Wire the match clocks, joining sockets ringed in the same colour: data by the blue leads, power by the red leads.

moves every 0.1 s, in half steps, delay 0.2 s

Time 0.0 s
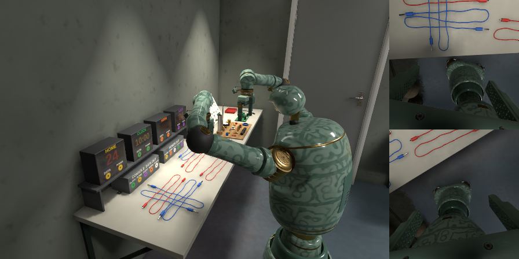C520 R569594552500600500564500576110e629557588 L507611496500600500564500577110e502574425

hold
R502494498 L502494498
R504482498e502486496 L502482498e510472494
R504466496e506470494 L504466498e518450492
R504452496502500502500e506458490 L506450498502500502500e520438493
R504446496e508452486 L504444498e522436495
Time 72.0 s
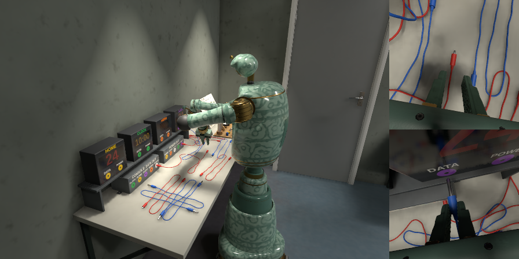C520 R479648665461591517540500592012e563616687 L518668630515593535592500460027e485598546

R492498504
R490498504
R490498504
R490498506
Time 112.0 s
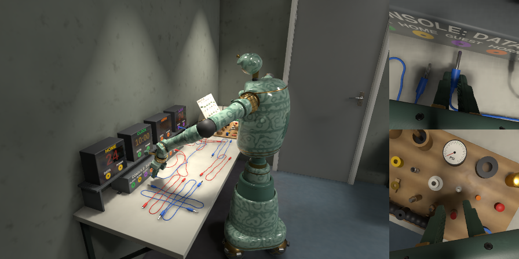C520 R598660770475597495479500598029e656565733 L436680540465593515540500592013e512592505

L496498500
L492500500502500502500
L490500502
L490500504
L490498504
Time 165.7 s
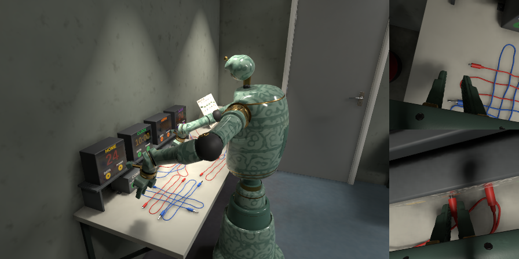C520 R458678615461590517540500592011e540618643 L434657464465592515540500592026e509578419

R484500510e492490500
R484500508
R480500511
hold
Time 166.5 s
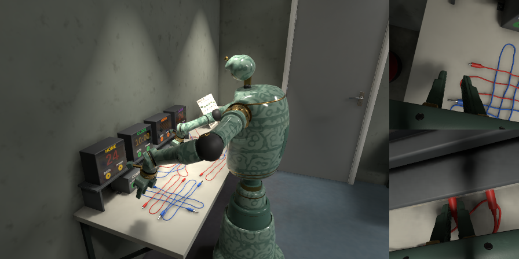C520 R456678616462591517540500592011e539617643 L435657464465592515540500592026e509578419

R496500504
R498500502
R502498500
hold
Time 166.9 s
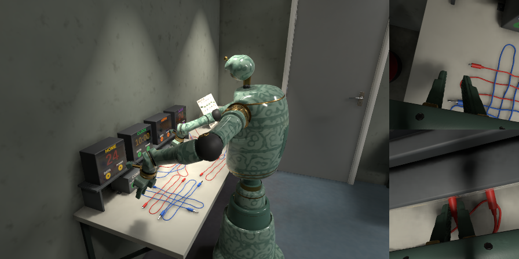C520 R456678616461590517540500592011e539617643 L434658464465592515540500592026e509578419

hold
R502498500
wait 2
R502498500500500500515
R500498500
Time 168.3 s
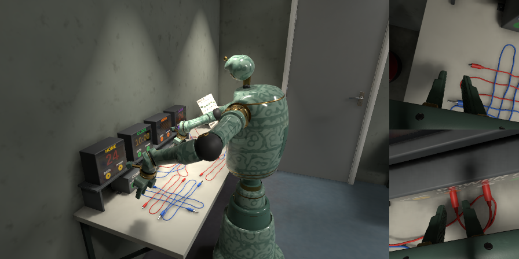C520 R460672614460590517538500592026e541616646 L434658464465592515540500592026e509578419

R563460448500454496500
R570466442498446496500
R572470440498442496500
R572476438500442496500e517484522
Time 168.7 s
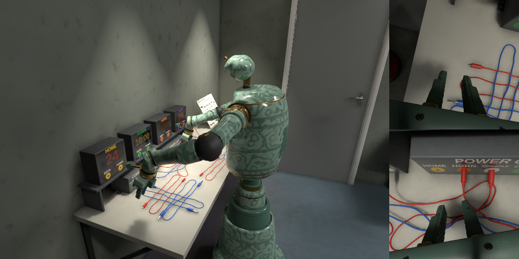C520 R472663604458590505512500599026e545613653 L434658464465592515540500592026e509578419

R572486438500442498500
R574498438500442496500
R574510438500442496500
R574518438500442496500
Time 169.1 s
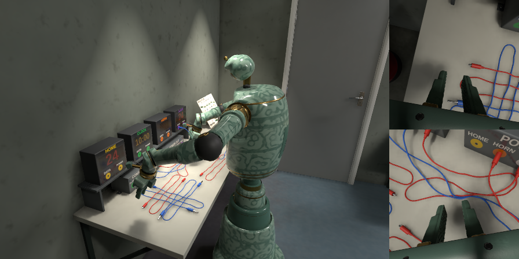C520 R487659591461591488470500595026e550611657 L434658464465592515540500592026e509577419

R574522438500442498500
R572520440500442498500
R565518446500448498500
R557516454502456498500
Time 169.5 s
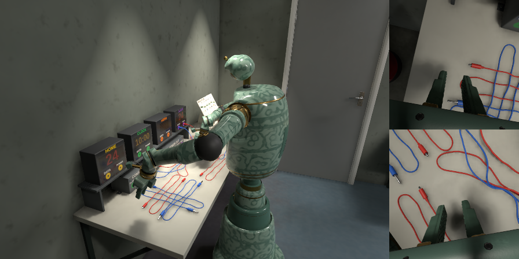C520 R501663580470592475437500577026e552614657 L434658464465592515540500592026e509577419

R541512467502468498500
R525506481500480498500
R512502490
hold
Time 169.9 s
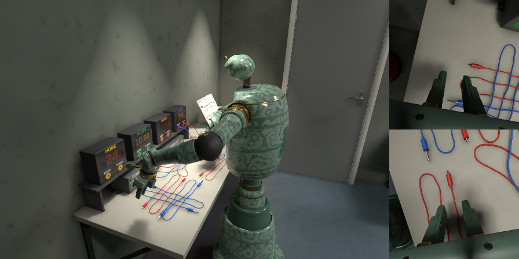C520 R514666570481593468414500551026e551616655 L434658464465592515540500592026e509577419

R500500500500500500500
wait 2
R496506494
R490516484
R483530472500502500500
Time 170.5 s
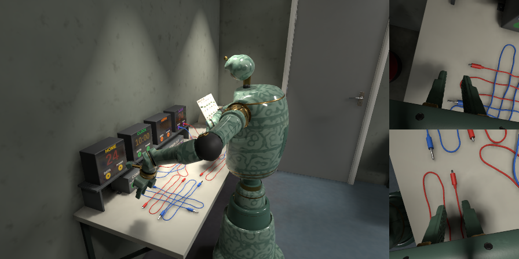C520 R514667569482593467413500549026e551617654 L434658464465592515540500592026e509577419

R475542463
R473548461
R475548463500502502500
R483544472
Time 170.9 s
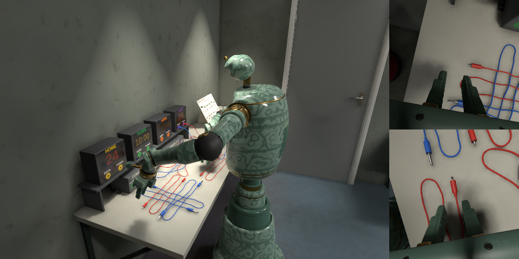C520 R511673564482593467413500550026e548621648 L434658464465592515540500592026e509577419

R490540484
R496530494
R498518500
R500508500
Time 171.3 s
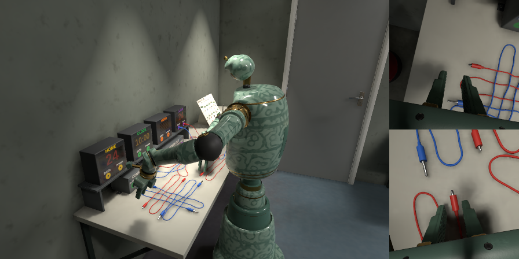C520 R507682558481593468414500551026e547627641 L434658464465592515540500592026e509577419

R502502500
hold
hold
R500506502
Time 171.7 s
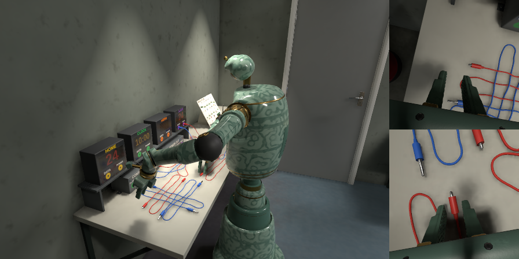C520 R506685557481593468414500551026e548628640 L434658464465592515540500592026e509577419

R500514500
hold
R500502500500500500474
hold
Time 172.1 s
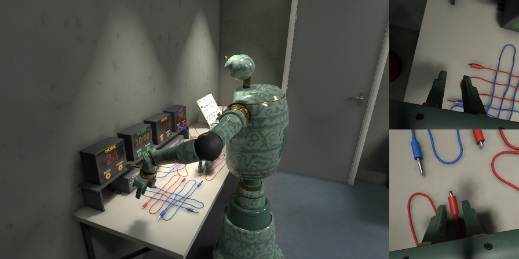C520 R506687558481593468414500551026e548628640 L434658464465592515540500592026e509577419

hold
hold
hold
R502492500
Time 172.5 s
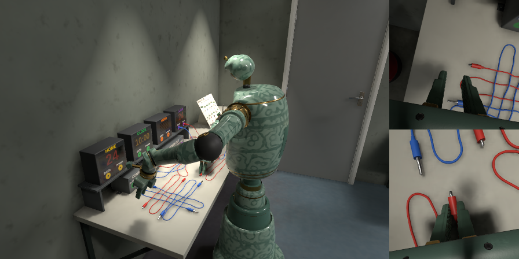C520 R506687557481593468414500551011e548628640 L434658464465592515540500592026e509577419

R500482502
R498470508500504500500
R494458516500508500500
R487450534500518500500
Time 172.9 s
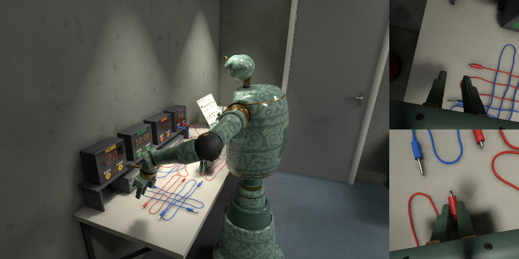C520 R506686558481593468414500551011e548628641 L434658464465592515540500592026e509577419

R481448556500528500500
R474452577500538500500
R468454589500544500500
R465456595500548498500
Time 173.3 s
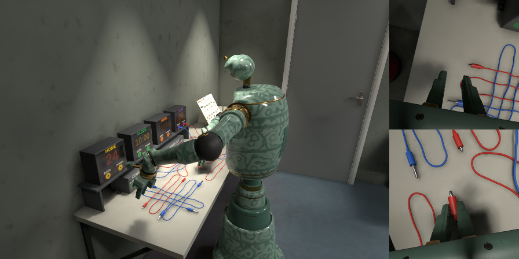C520 R504676565476593470421500562011e548623646 L434658464465592515540500592026e509577419

R465460597500550498500
R467470599502552500500
R469482601502552500500
R471498603500554500500
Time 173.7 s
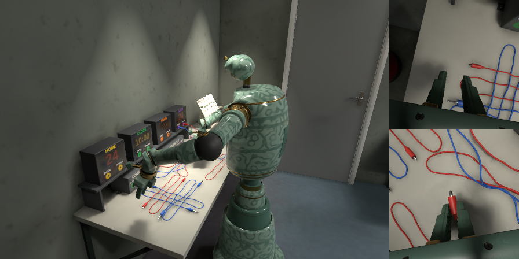C520 R496666585468593479447501585011e553615657 L434658464465592515540500592026e509577419

R473512605500556500500
R475522605502556500500
R475526603502556500500
R473528603502554500500
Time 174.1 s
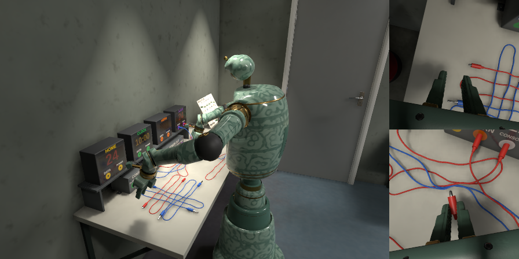C520 R491664604463593492480501598011e560612663 L434658464465592515540500592026e509577419

R469526599502552500500
R464526587502542500500
R460526569500530500500
R461526545500518500500
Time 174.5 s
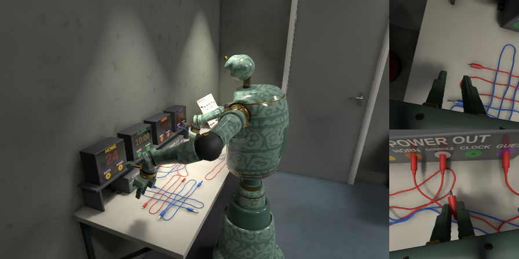C520 R484671629464593509526500597011e563612665 L434658464465592515540500592026e509577419

R465524525
R478520511
R488514506
R496506500500500502500
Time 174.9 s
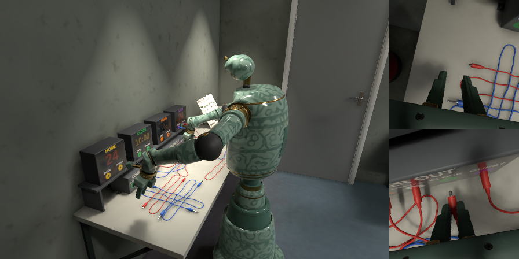C520 R475676640466593515540500592011e559613662 L434658464465592515540500592026e509577419

hold
hold
hold
R498500500
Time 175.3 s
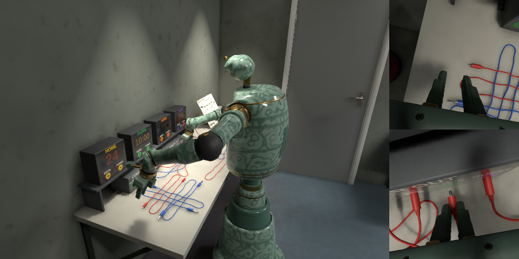C520 R474678641465593515540500592011e558614661 L434658464465592515540500592026e509577419

R496498502502500502500
R494498504
R492498504
R490498504
R492500504
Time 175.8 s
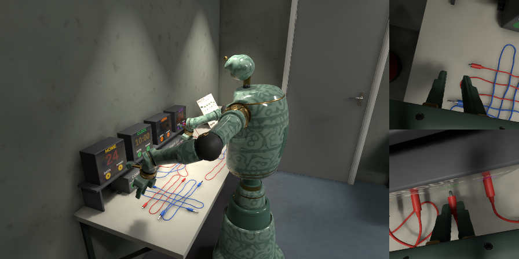C520 R473678641465592515540500592011e558615661 L434658464465592515540500592026e509577419

R492500506
R490498506
R488498506
R486500508
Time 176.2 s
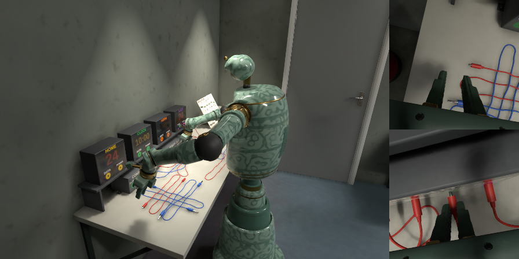C520 R471678642465592515540500592011e557614660 L434658464465592515540500592026e509577419

R484500508
R484500508
R484500508
R480500511
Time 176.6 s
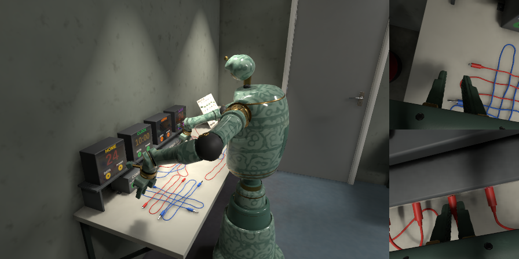C520 R469678643465593515540500592011e555614659 L434657464465592515540500592026e509577419

hold
R484500510
R486500508
R490500506
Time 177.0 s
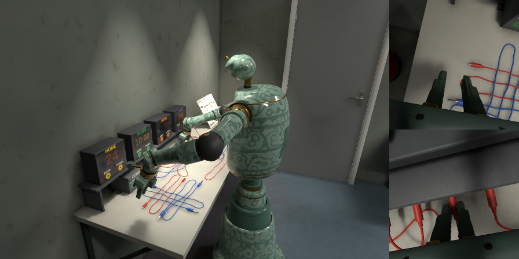C520 R469678643467593514540500592011e554614658 L435657464465592516540500592026e509577419

R492500504
R496498504
R498498502
R502498500
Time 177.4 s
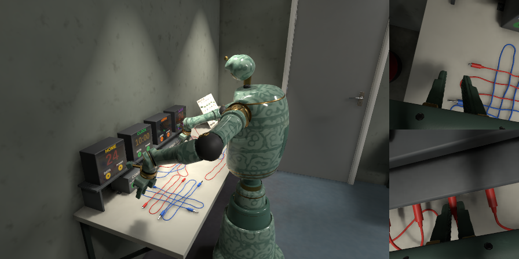C520 R469678643466593515540500592011e555614659 L434657464465592515540500592026e509577419

hold
R502498498
hold
hold
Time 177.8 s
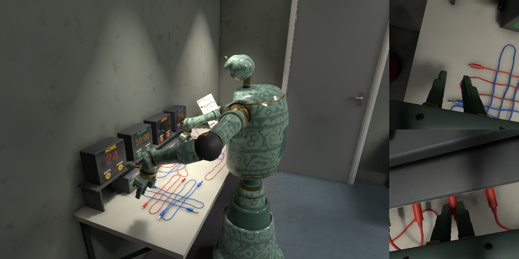C520 R469678643465592515540500592011e556615659 L434658464465592515540500592026e509577419

R502498500500500500515
R500498500
hold
R502494498
R508484496
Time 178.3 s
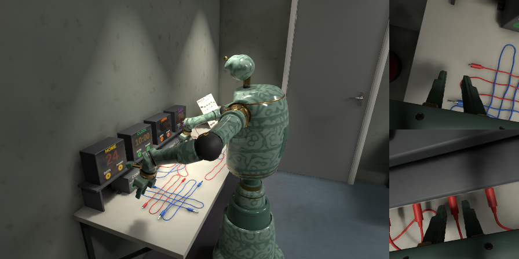C520 R469678643465592515540500592026e556615659 L434658464465592515540500592026e509577419

R516472494e510484518
R526460493500496500500
R536454493500490500500
R546456495500480500500
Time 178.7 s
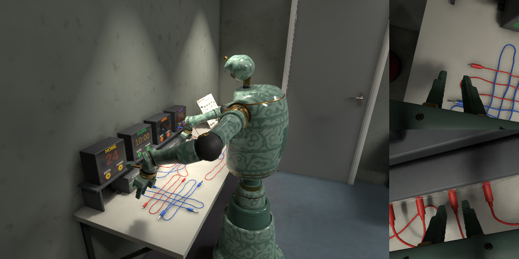C520 R472674642465592515540500592026e557613661 L434658464465592515540500592026e509578419

R554462497500472500500
R560468502500468500500
R562472502498464500500
R564472502498460500500
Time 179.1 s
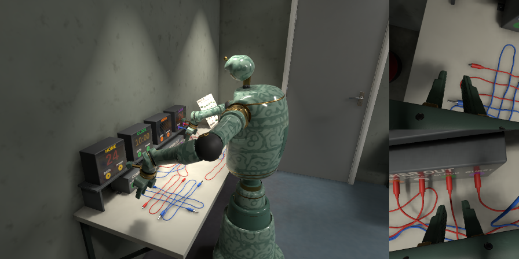C520 R482665641462592510525500597026e565608668 L434658464465592515540500592026e510578419

R564474504500460500500
R558478508500460500500
R548484509500460500500
R536490515498460500500
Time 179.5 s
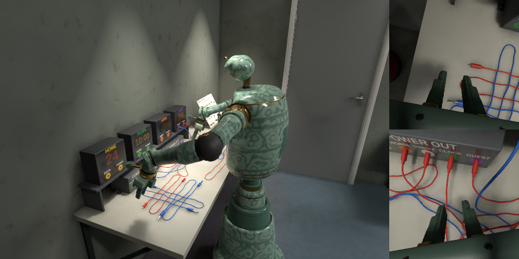C520 R495660642460592499497500600026e580602674 L434658464465592515540500592026e509578419

R525494521498462500500
R519498525498462502500
R515500524500460502500
R515500524500460500500
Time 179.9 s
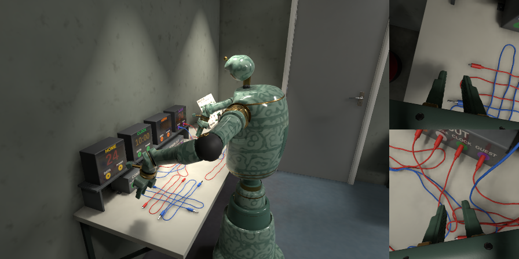C520 R502658645462592488472500596026e590596677 L434658464465592515540500592026e509578419

R515498524500460500500
R515498526500462500500
R515500524498462500500
R515500524498460502500
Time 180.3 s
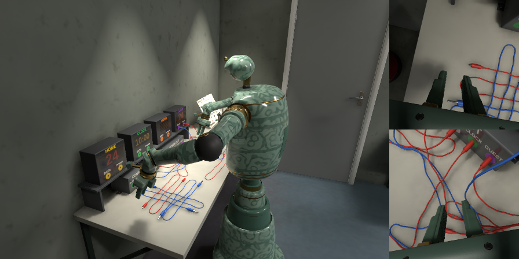C520 R505657650466591477445500584026e593594677 L434658464465592515540500592026e509578419

R515500524500460502500
R517500524500460500500
R515500524500462500500
R515502524498462500500
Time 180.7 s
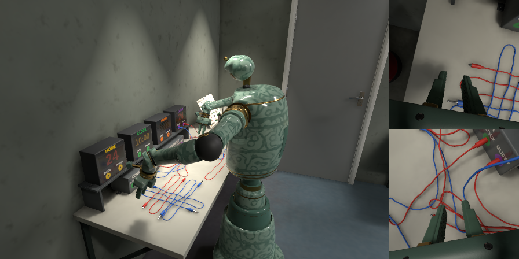C520 R509657656474591467421500562026e594594677 L434658464465592515540500592026e509578419

R519504525498462500500
R521506525500462500500
R525512521500460500500
R530516519498460500500
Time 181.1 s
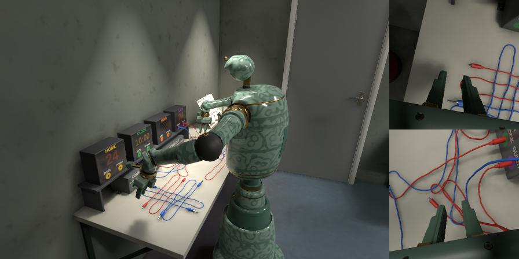C520 R512658662484590460407500537026e592595677 L434658464465592515540500592026e509578419

R532520519498462500500
R532522519500462500500
R534522519500462500500
R530518517498466500500
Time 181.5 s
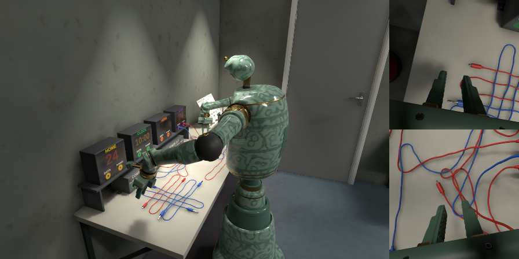C520 R518662666497590457400500508026e590596677 L434658464465592515540500592026e509578419

R526516515500472500500
R518512510500480500500
R512506506500486500500
R506502502
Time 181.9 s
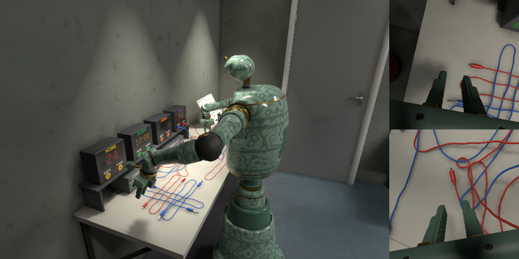C520 R524666669507590457401500485026e589598676 L434658464465592515540500592026e509578419

hold
hold
R500506490
R501516476
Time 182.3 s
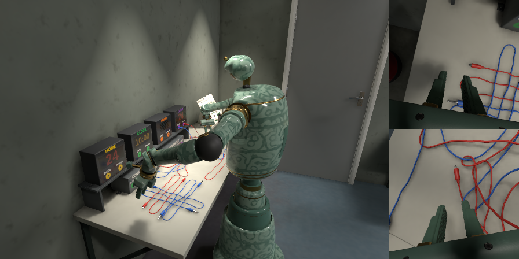C520 R525667670508590457402500480026e588599676 L434658464465592515540500592026e509578419

R499528456500502500500e502506498
R500538442
R500544436500502500500
R500546436
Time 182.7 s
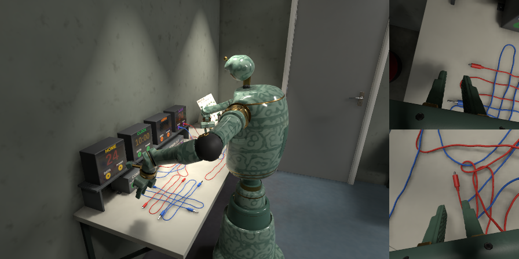C520 R525671663508590457402500481026e589600676 L434658464465592515540500592026e509578419

R501546452500502500500
R501542470
R500532486
R500520496
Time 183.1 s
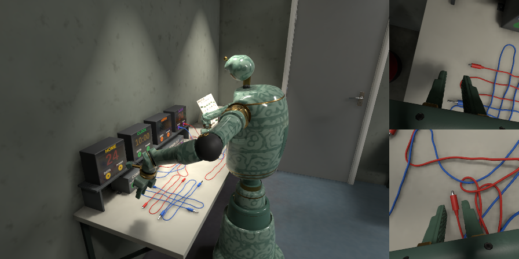C520 R525681652508590457402500482026e588604674 L434658464465592515540500592026e509578419

hold
R500502500
hold
hold
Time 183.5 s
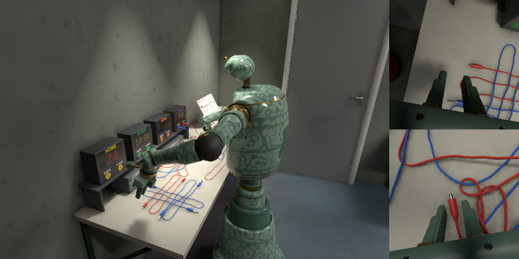C520 R525685651508590457402500483026e587607673 L434658464465592515540500592026e509578419

R502506502
R504512504
hold
R502502502
hold
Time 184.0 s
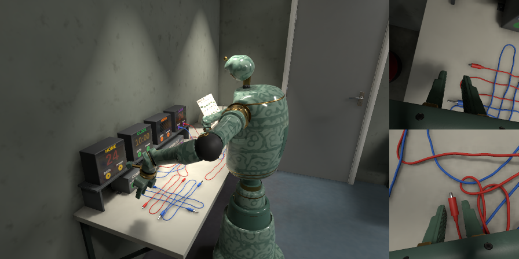C520 R525687651508590457402500482026e587608673 L434658464465592515540500592026e509578419

R500500500500500500474
hold
hold
hold
R502496502
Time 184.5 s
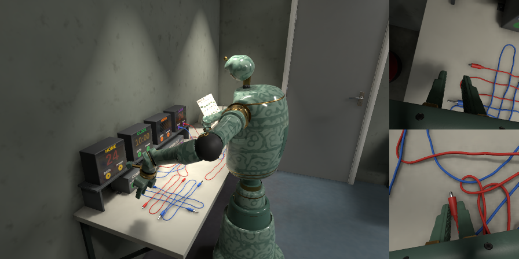C520 R525687651508590457402500482011e587608673 L434658464465592515540500592026e509578419

R500490504
R498480508
R498468514
R498460518
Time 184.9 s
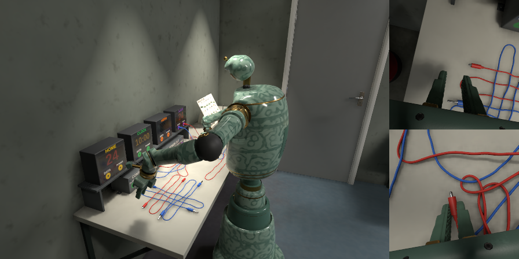C520 R525686652508590457402500482011e587608673 L434658464465592515540500592026e509578419

R498458518
R498464516
R498474512
R500486506
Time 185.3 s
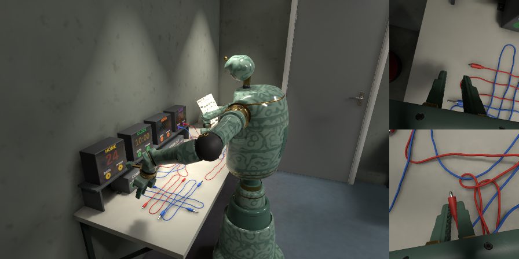C520 R525680654508590457402500483011e588604674 L434658464465592515540500592026e509578419

hold
hold
hold
R496496498500504500500
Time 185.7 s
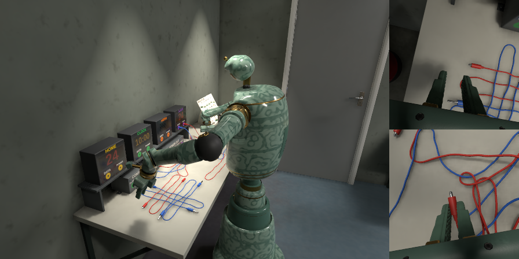C520 R524675657508590457402500482011e589602675 L434658464465592515540500592026e509578419

R490490496500510500500
R482484492500518500500
R476478487500524500500
R468472483500530500500
R462468483500536500500
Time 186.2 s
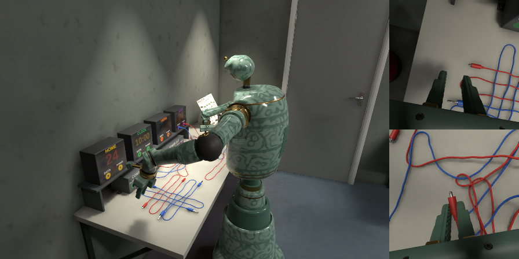C520 R522673656505590456401500490011e588602675 L434658464465592515540500592026e509578419

R460466483500538500500
R462466481500538502500
R465468479500538502500
R467470479502536500500
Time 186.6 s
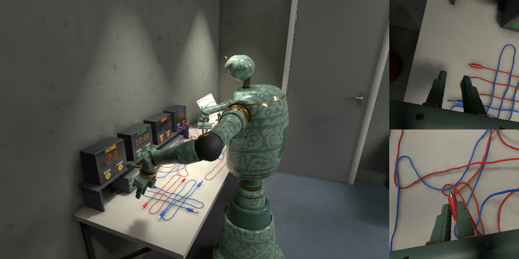C520 R515667652494590456401501515011e588600676 L434658464465592515540500592026e509578419

R473474477500536500500
R477478475500538500500
R481480473500538500500
R483482474500538500500e500488502
